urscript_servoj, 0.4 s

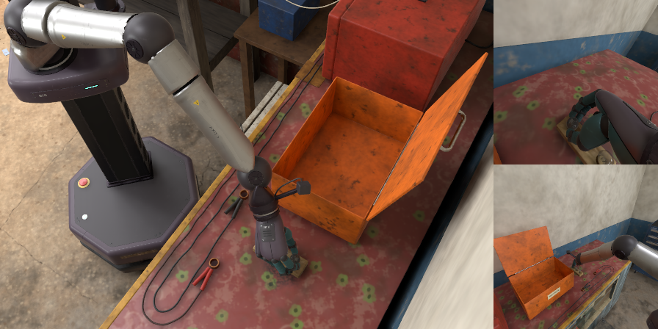R joints -52 77 -15 55 -42 20 117, 627 485 47, 13 39 -91, 95 -32 0, 19, tips 15 29 124, 24 63 125, 6 63 125, -10 40 64, -21 39 58. Torso joints 765. Camera 1017 353 1137, -52 6 -85, 20 98 -5
servoj([-0.9094, 1.3478, -0.2645, 0.9590, -0.7394, 0.3489, 2.0387])
rq_move(204)
set_thumb([0.015, 0.029, 0.124])
set_index([0.024, 0.063, 0.125])
set_middle([0.006, 0.063, 0.125])
set_ring([-0.010, 0.040, 0.064])
set_little([-0.021, 0.039, 0.058])
set_torso([0.765])

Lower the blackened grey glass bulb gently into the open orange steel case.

servoj([-0.9043, 1.3040, -0.2494, 0.9827, -0.7346, 0.3634, 2.0110])
rq_move(244)
set_thumb([0.016, 0.036, 0.123])
set_index([0.024, 0.058, 0.124])
set_middle([0.006, 0.060, 0.124])
set_ring([-0.010, 0.040, 0.060])
set_little([-0.021, 0.040, 0.054])
